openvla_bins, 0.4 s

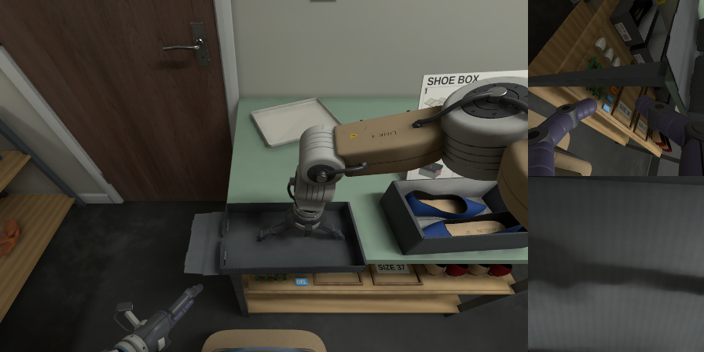R 92 164 617, 1 64 77, 100 -2 1, 126, tips 0 -102 126, 0 102 128. L -166 282 564, 40 -17 90, 49 -79 -37, 36, tips 0 26 146, 0 -26 146. Base. Head 0 50. Camera 1372, 0 -64 -77

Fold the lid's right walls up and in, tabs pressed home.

128 128 128 128 128 128 255 128 128 129 128 128 128 131 90 123 118 133 152 72 128 128 128 128 128 128 128 128 128 128 128
